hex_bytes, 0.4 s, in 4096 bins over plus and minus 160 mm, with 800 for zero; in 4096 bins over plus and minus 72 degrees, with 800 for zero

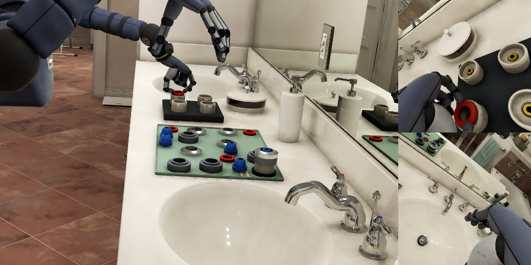R -7 162 1024, 0 100 0, 100 0 -1, 96, tips 15 -12 123, 21 106 124, 4 106 125, -13 107 122, -28 104 102. L -35 441 1861, 0 100 0, -88 0 -47, 21, tips 17 -22 107, 17 -70 108, 6 -44 63, -10 -43 56, -22 -41 51. Base. Camera 497, 2 29 96, 100 -8 0

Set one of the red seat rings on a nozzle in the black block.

8008008008008008000008008008008008008008008008008008008008008008007FF80282A800800800F20800800800800800800800800800800800800800800800800800800
